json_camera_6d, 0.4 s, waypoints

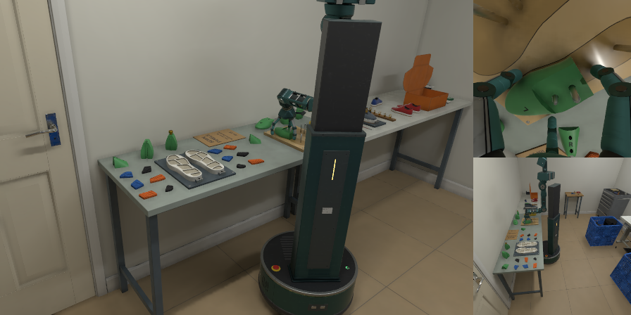R 276 -140 2106, -4 90 43, -46 36 -81, 125, tips 0 -63 153, 67 39 152, -63 36 152. Base. Camera 776, 3 -91 -42
{"arm": {"position": [0.276, -0.140, 2.106], "rotation": [0.886, 0.235, -0.400, -0.462, 0.364, -0.809], "gripper": 0.125, "thumb": [0.000, -0.063, 0.153], "index": [0.067, 0.039, 0.152], "middle": [-0.063, 0.036, 0.152]}, "base": [0.000, 0.000, 0.000]}

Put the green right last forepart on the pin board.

{"arm": {"position": [0.273, -0.183, 2.095], "rotation": [0.901, 0.221, -0.372, -0.431, 0.372, -0.822], "gripper": 0.126, "thumb": [0.000, -0.062, 0.153], "index": [0.067, 0.039, 0.152], "middle": [-0.063, 0.036, 0.152]}, "base": [0.000, 0.000, 0.001]}
